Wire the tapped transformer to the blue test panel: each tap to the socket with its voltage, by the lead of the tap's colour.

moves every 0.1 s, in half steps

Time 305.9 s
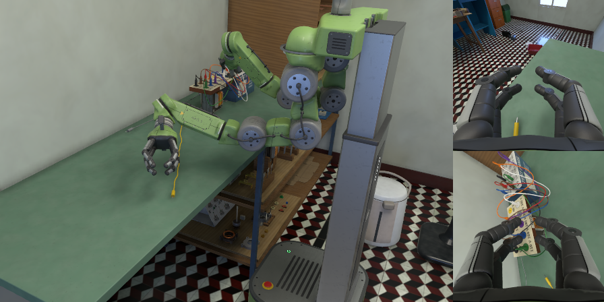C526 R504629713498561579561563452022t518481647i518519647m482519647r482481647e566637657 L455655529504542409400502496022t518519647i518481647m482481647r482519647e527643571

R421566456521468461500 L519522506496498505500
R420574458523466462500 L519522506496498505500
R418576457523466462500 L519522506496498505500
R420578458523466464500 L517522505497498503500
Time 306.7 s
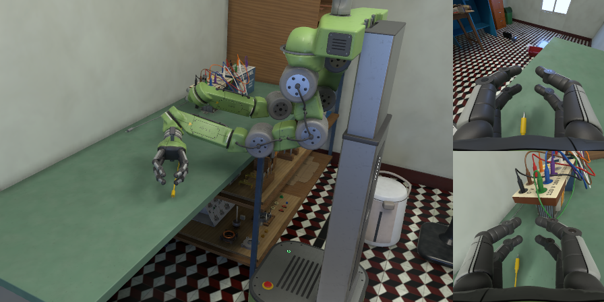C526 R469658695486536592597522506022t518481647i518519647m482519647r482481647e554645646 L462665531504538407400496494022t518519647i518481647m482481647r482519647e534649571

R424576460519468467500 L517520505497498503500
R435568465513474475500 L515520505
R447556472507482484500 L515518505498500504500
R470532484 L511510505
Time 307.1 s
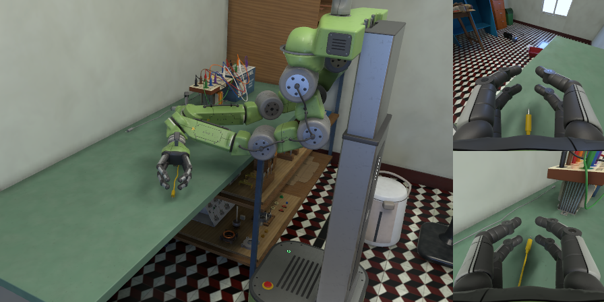C526 R454672687476529593597500524022t518481647i518519647m482519647r482481647e545643642 L464669532504536407400494493022t518519647i518481647m482481647r482519647e537651571

R493512497500496500500
R503502503
hold
hold
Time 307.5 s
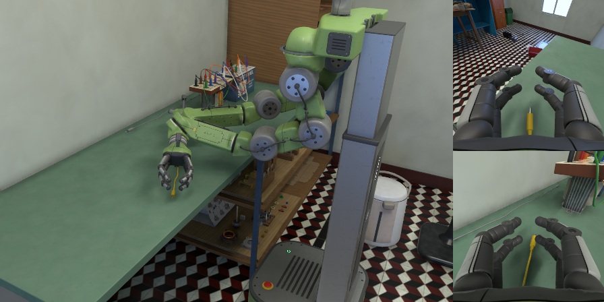C526 R453673686475529592597500526022t518481647i518519647m482519647r482481647e544642642 L465669532504536407400493493022t518519647i518481647m482481647r482519647e537651571

hold
R503500503
R502502505
hold
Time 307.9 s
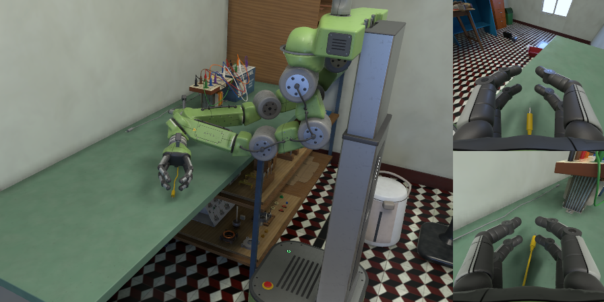C526 R453674687475529592597500526022t518481647i518519647m482519647r482481647e544643642 L465669532504536407400493493022t518519647i518481647m482481647r482519647e537651571

hold
R504498502
hold
R505504504500502500500
R506518511500506500500
R508530517500508500500
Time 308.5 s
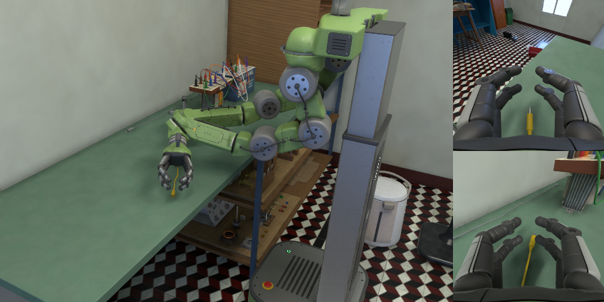C526 R453676688477529593597500524022t518481647i518519647m482519647r482481647e543642642 L465669532504536407400493493022t518519647i518481647m482481647r482519647e537651571

R509532515500506500500
R508526512500504500500
R506520507
R504514502
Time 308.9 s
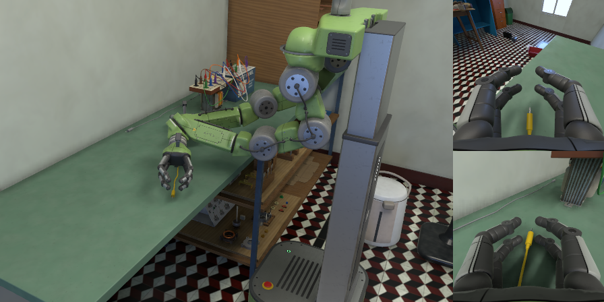C526 R454682690480529594598500521022t518481647i518519647m482519647r482481647e540642643 L465669532504536407400493493022t518519647i518481647m482481647r482519647e537651571

R503508499
hold
Rt500502500i500498500m500497500r500502500
Rt500505500i500495500m500494500r500505500
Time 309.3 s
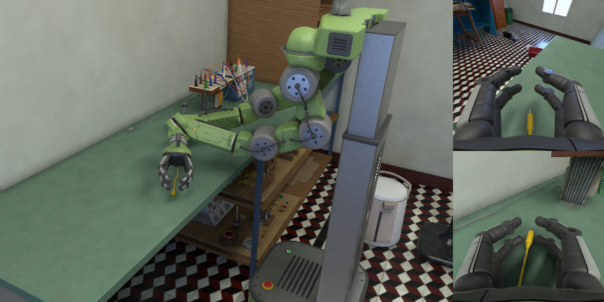C526 R454682690480528594598500521020t518482647i518518647m482520647r482482647e540642643 L465669532504536407400493493022t518519647i518481647m482481647r482519647e537651571

Rr500505500
Rt500505500i500495500m500493499r500506500 L502498501
Rt500505500i500495500m500492499r500506500
Rt500505500i500495500m500491499r500506500
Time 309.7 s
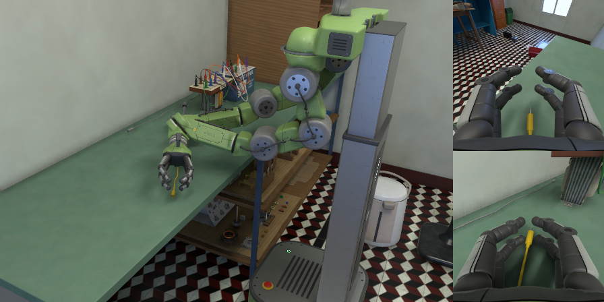C526 R454682690480528594598500521008t518489647i518512647m482519648r482487647e540642642 L465669532504536407400493493022t518519647i518481647m482481647r482519647e537651571

Rt500505500i500495500r500507499
Rt500505500i500495500m500490498r500507499
Rt500505500i500495500m500490498r500507499
Rt500500499i500499499m500493497r500502499
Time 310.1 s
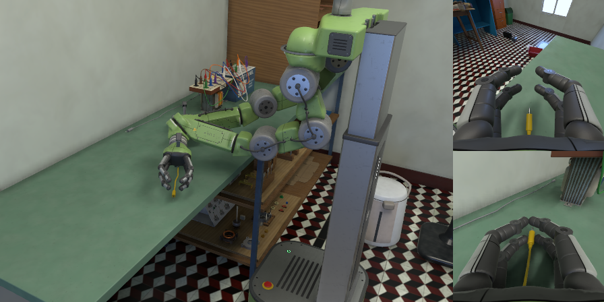C526 R454682690480528594598500521000t518494647i518508647m482518649r482492647e540642642 L465669532504536407400493493022t518519647i518481647m482481647r482519647e537651571

Rt500502499i500496498m500490496r500505498
Rt500501499i500497498r500503498
Rt500499500i500500499m500491498r500501499
R504496502497502501500t500497500i500502500r500498500
R504482502494504504500
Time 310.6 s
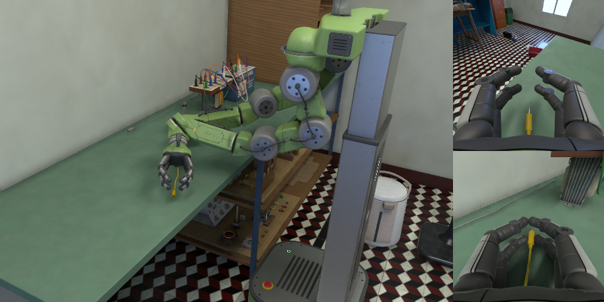C526 R454682690481529594598500520000t518492646i518508646m482516648r482491647e540642643 L465669532504536407400493493022t518519647i518481647m482481647r482519647e537651571

R504470500491510509500i500502501m500491498r500499500
R509468495489516515500m500492498
R512470492485520520500
R512474492482522521500m500493497r500504498
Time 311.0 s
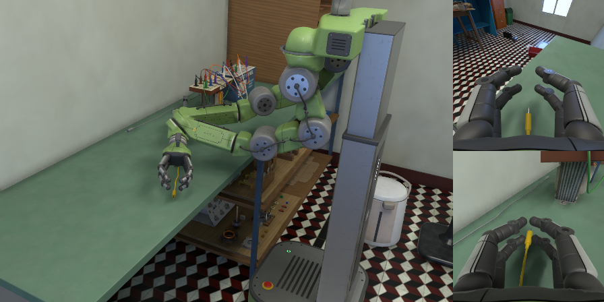C526 R455676689487535593599510511003t518491646i518510647m482512648r482487648e539639642 L465669532504536407400493493022t518519647i518481647m482481647r482519647e537651571

R511476494481524522500m500493497
R511476496481526522500m500492497r500506498
R513478495481526522500 L501502518494502504500
R511476494481526522500m500492497r500507498 L498508539488506508500
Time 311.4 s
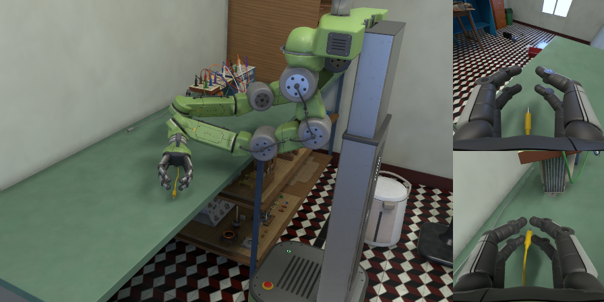C526 R457672688496545589596526491003t518491646i518510647m482511647r482487647e536634643 L465670533503535406400492494022t518519647i518481647m482481647r482519647e537651571

R513478495481526522500r500508498 L497510551488506503500
R513478495481526522500 L494512552493504497500
R514480493482524521500m500492496r500509497 L491512551497500488500
R512480492482524521500m500491496r500509497 L488512547501498483500
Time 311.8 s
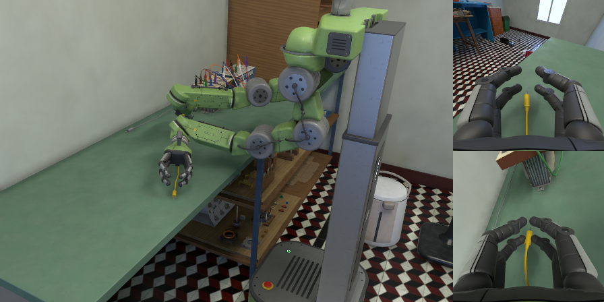C526 R460668686504557582587538470003t518491646i518510647m482511647r482487648e534630644 L463672544501529404400494497022t518519647i518481647m482481647r482519647e534651575

R509484495487516514500r500510496 L492506534501498487500
L498502514
Rm500490496r500511496
hold
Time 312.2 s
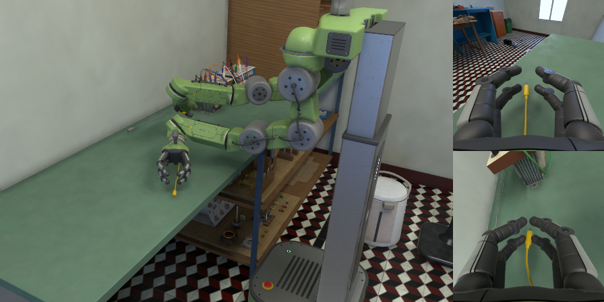C526 R460667685506562579582541461003t518491646i518510647m482512647r482488647e534629645 L462673548504529404400500496022t518519647i518481647m482481647r482519647e530649577

Rr500511496
Rm500489495
Rr500512495
R504498502m500488495
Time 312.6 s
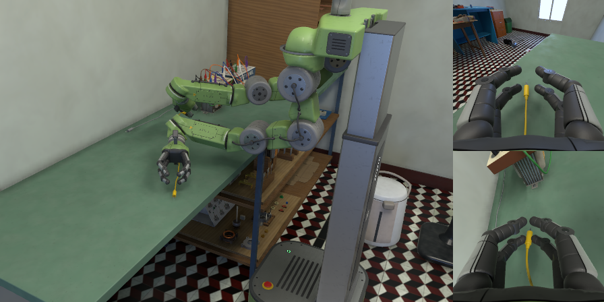C526 R461667685506562579583541462003t518491646i518510647m482512647r482488647e534629644 L462673548504529404400500496022t518519647i518481647m482481647r482519647e530649577

L504498502
Rm500487495r500513495
hold
Rm500486494
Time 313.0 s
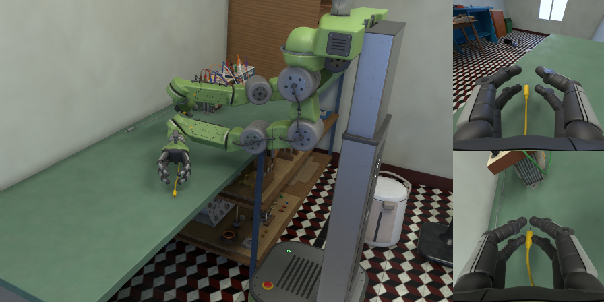C526 R461667685506562579583541462003t518491646i518510647m482512647r482489647e534629645 L462673548503529404400500496022t518519647i518481647m482481647r482519647e530649577

Rr500513495
hold
Rm500485494r500514495 L504514495500498500500
L508536488
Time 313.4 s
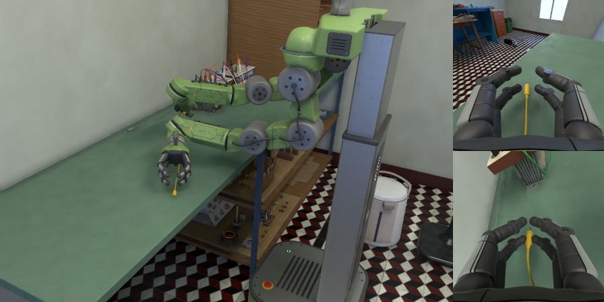C526 R461667685506562579583541462003t518491646i518510647m482512647r482489647e534629645 L462676547504529404400500495022t518519647i518481647m482481647r482519647e530649577

Rm500484493 L508544486500498500500
Rr500514494 L508536492
L505520498
Rm500483492r500515494 L504508500
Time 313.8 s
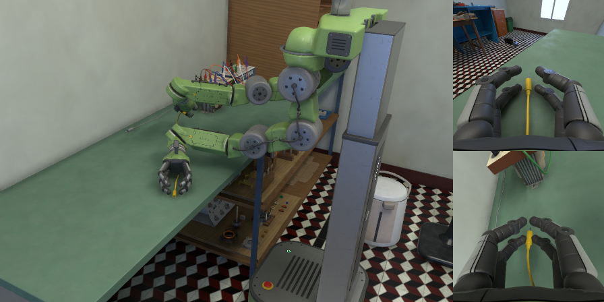C526 R461666685506562579583541462003t518491646i518510647m482512647r482489647e534629645 L463682546505529404400500495022t518519647i518481647m482480647r482519647e531653577

hold
Rm500482492 Lt500499500i500502500m500502500r500498500
Lt500495500i500506500m500505500r500495500
Rr500515493
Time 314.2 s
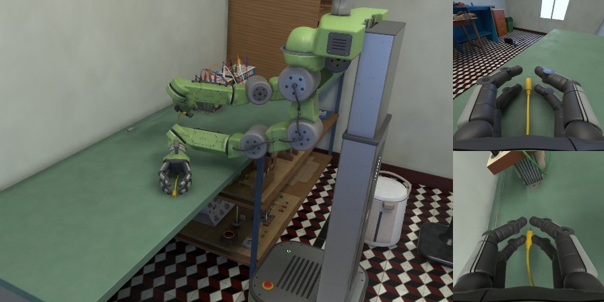C526 R461667685506562579583541462003t518491646i518510647m482512647r482489647e534629645 L463682546505529404400500495016t518516647i518483647m482481647r482518647e531653577

Rm500481491r500516493 Lt500495500i500506500m500506500r500494500
R503498499 Lt500495500i500506499m500507499r500494499
Lt500495500i500506500m500507499r500494500
Rm500480491 Lt500495500i500506500m500508499r500494500
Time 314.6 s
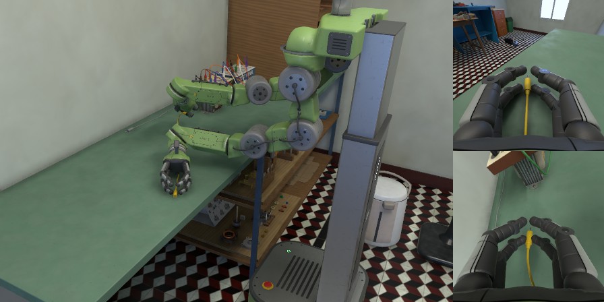C526 R461666685506562579583541462003t518491646i518510647m482512647r482489647e534629645 L463682546505529404400500495003t518510647i518490647m482483648r482512647e530653577

Lt500495500i500505500m500508499r500495500
Rm500480490r500517492 Lt500495500i500505500m500508499r500494500
Rm500479490 Lm500506498r500498499
Lt500498499i500505498m500508497r500495498
Lt500499499i500504498
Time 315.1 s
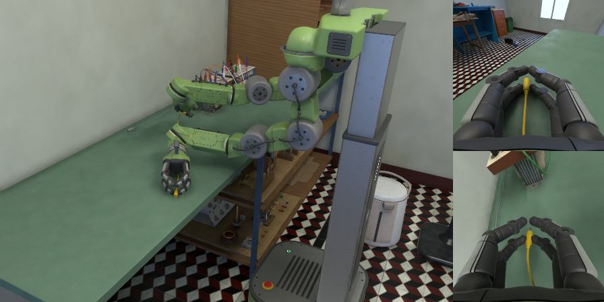C526 R461666685506562579583541462003t518491646i518510647m482511647r482489647e534629645 L463682546505529404400500495000t518506647i518493648m482484648r482509647e530653577

Lt500501499i500501498m500507498r500498499
Rm500478490 Lt500502499i500497499r500500499
Rm500478489r500518491 Lt500502500r500501500
Lt500502500m500508498r500501499
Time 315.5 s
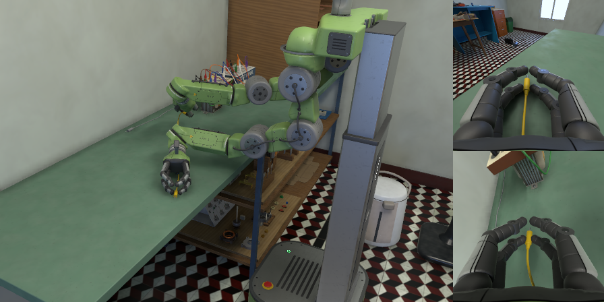C526 R461666685506562579583541462003t518491646i518510647m482511647r482489647e534629644 L463682546505529404400500495001t518509646i518492646m482484648r482510647e530653577

R503498499499502502500m500478489 Lm500509498
R524494500499504508500 L501492503502500501500m500510497
R552486501499504517500m500477488r500519491 L499478508505500504500m500511497r500499500
R576482501498506523500 L498468523509502509500m500510497
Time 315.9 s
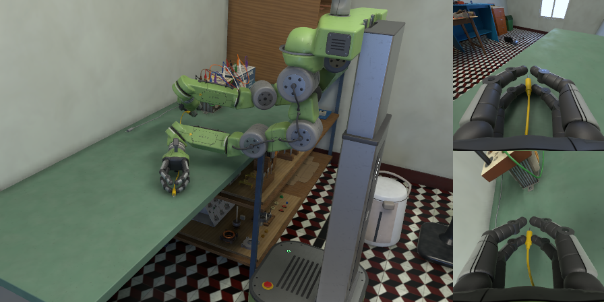C526 R467665685502563578578548459003t518491646i518510647m482511647r482489647e540634645 L462680547504531405400499495003t518510647i518491646m482489647r482513647e531652577

R584478502498508525500 L498466539516506514500r500496499
R584478502498508525500 L496468553520508520500r500494498
R581480501499508526500m500477488r500520491 L493472560525508522500m500507497r500493498
R579482500500510524500m500476488 L491478564527508523500r500492497
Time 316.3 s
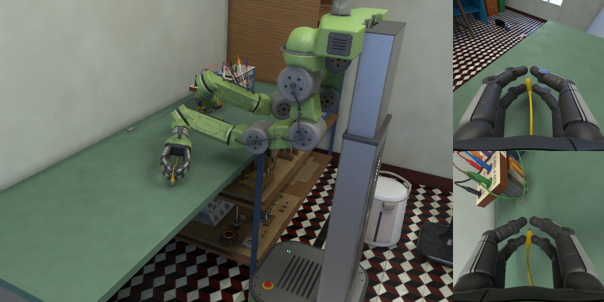C526 R483661685493564577565561455003t518491646i518510647m482511647r482489647e558644646 L461674558494546411401486499003t518510647i518491646m482490647r482514648e533649578

R578482502498510523500 L489480563527508523500r500491497
R556486501499508517500 L492484547519506517500r500490497
R528492501r500521491 Lr500490497
Rm500476487r500521490 L500498504502502501500m500508497r500489496
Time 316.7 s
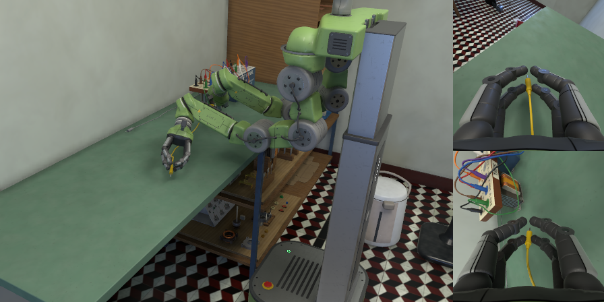C526 R493658685490563577557567452003t518491646i518510647m482511647r482489647e569649647 L459672566486554417403476501003t518510647i518491646m482489647r482513648e533649580

Lr500489496
R500500500500500500500m500475487r500522490 Lr500489496
Lm500509496r500488495
Rr500522489
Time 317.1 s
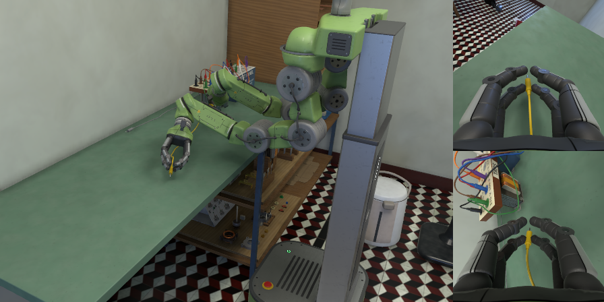C526 R492658685490563577557567452003t518491646i518510647m482511647r482489647e569649647 L459672566486554417403477501003t518510647i518491646m482489647r482512647e534649580

Rr500523489 L505498498r500487495
Lm500510496
L503498499r500487495
Lm500511495
Rm500474487r500524489 Lr500487495
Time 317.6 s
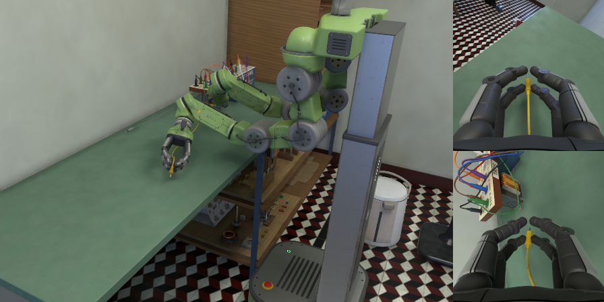C526 R492659685490563577557566452003t518491646i518510647m482511647r482489647e569649647 L459672566486554417403477501003t518510647i518491646m482488647r482511647e534649580

R513498499500500504500 L501496507505500504500m500512495
R539490500499504513500m500474486r500524488 L497490531514504513500r500486494
R565484501497506521500 L494482554522508519500m500513495
R579480500498508525500 L493478565527510523500
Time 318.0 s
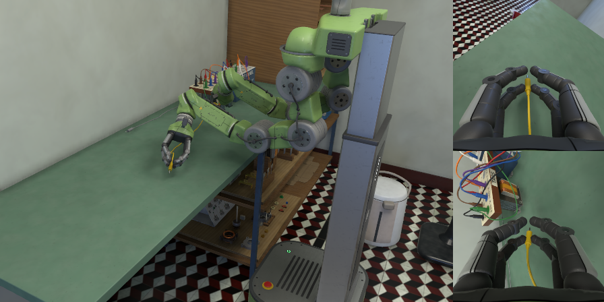C526 R499657685487563576551570451003t518491646i518510647m482511647r482489647e576651648 L458671572480560422405469501003t518510647i518491646m482488647r482511647e534649580

R579482500499508526500r500525488 L492478567527510523500r500486494
R576482501499508526500 L491480566527510523500m500514494
R576482501498508525500r500525487e579508513 L489482565527508523500r500485494
R576482501498508525500e579506513 L487482564529508524500m500515494e499506508
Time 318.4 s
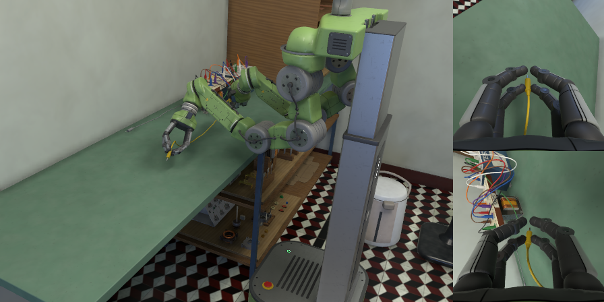C526 R514653685478561576534578448003t518491646i518510647m482511647r482489647e593655650 L455667586464569437411454500003t518510647i518491646m482488647r482511647e535651583

R577482499498508523500m500473485r500526487e575508514 L489482565529510524500e502500505
R577480499498510523500 L489482565529510524500r500485493
R568482500499508522500 L491484555523510521500m500516493
R541490501499506513500 L494490532514506513500r500484493
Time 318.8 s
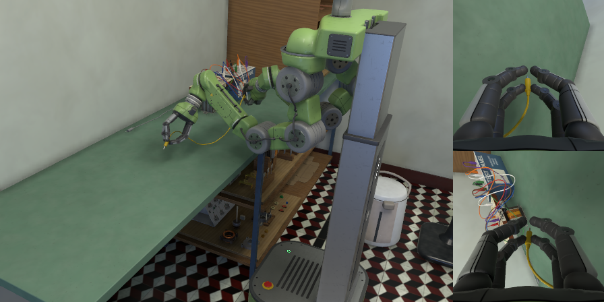C526 R529649685472558577518582445003t518491646i518510647m482511647r482489647e608657653 L452663600449572453420441495003t518510647i518491646m482488647r482511647e536653584

hold
R500500500500502500500r500527486 Lm500517493r500484493
Rm500473484
L503500497
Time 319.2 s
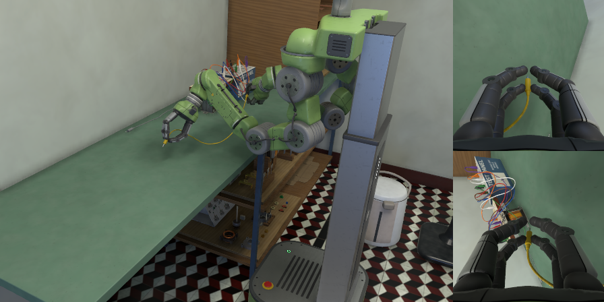C526 R531649685472557577516582445003t518491646i518510647m482511647r482489647e609657654 L451663602447573456421439495003t518510647i518491646m482488647r482511647e536653585

Lm500518492
Rm500472484 Lr500483492
R503500497 Lm500519492
R502500496r500528485
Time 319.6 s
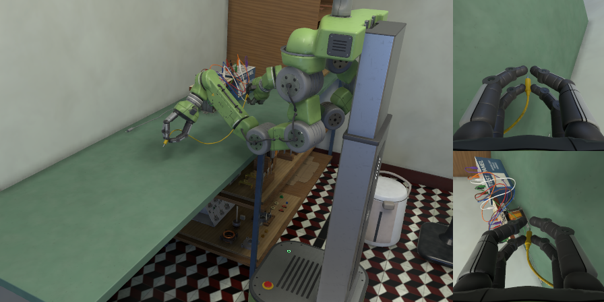C526 R531649685472557577516582445003t518491646i518510647m482510647r482489647e610657654 L452663601447572456421439495003t518510647i518491646m482488647r482511647e536653584

hold
Lm500519491
Lm500520491r500482492
hold
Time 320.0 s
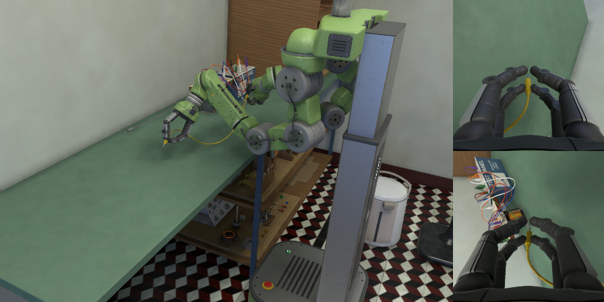C526 R531649685472557577516582445003t518491646i518510647m482510647r482489647e610657654 L452663601447572456421439495003t518510647i518491646m482489647r482511647e536653584

Rr500529485 B500499500
Rm500472483r500529484 Lm500521491r500482491 B500493500
B500483500
Lm500521490r500481491 B500470500
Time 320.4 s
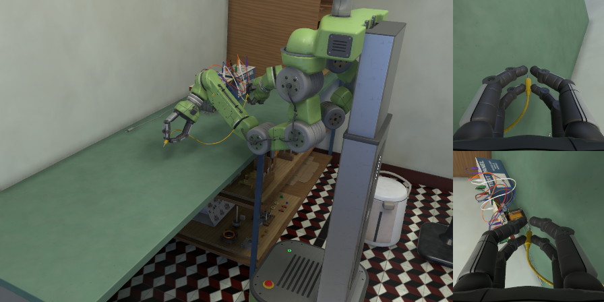C526 R532649686472557577516582445003t518491646i518510647m482510647r482489647e611657656 L453664603448573456421440494003t518510647i518491646m482489647r482511647e538653587

B500459500
Rm500471483r500530484 B500449500
B500443499
Lm500521489r500480490 B500438499
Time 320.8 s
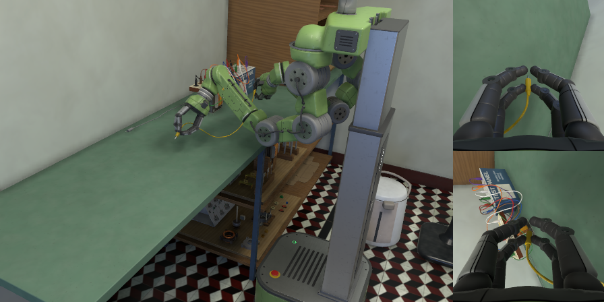C526 R542649705472557577516582445003t518491646i518510647m482510647r482489647e620657674 L463663622447572456421439495003t518510647i518491646m482489647r482511647e547653605

Rr500530483 B500435500
Lm500522489 B500434500
Lr500479490 B500436500
B500440499
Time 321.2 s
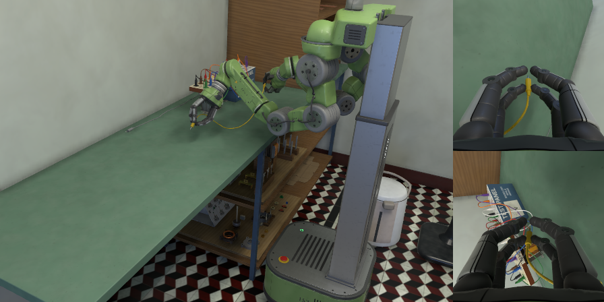C526 R554649729472557577516582445003t518491646i518510647m482510647r482489647e633657698 L475663646447572456421439495003t518510647i518491646m482490647r482511647e560653629

Rr500531483 B500446499
Lm500522489r500478489 B500455499
B500465500
Rm500470483 B500476500
